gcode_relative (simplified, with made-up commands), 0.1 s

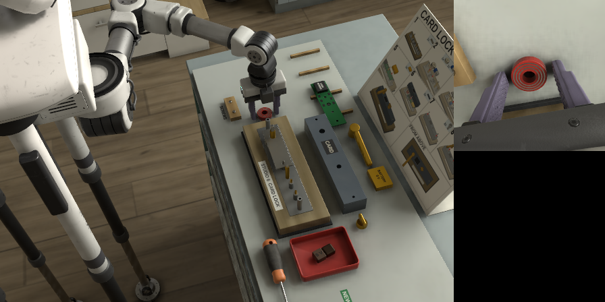R 622 129 876, -1 0 -100, 100 0 -1, 53. Base. Camera 374 -912 2013, 8 64 -77, 97 -24 -10

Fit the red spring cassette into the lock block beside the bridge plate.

G91 G1 X0.0 Y-0.1 Z0.0 A0.2 B0.0 C0.0 S29.4
